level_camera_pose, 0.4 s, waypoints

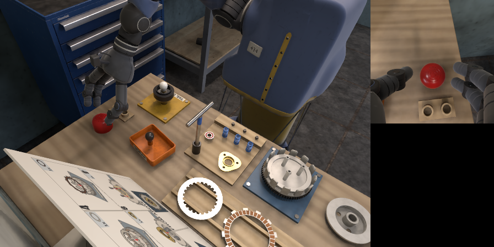R -218 527 525, -41 84 -36, -66 0 75, 69, tips 0 -46 176, 15 46 178, -15 46 178. Base. Camera 598, 3 74 67, 100 -4 0
R446632381459584464434500575069t500500500i500500500m500500500 B500500500

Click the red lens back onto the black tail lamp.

R445641381459584464434500575062t500502500i500496500m500496500
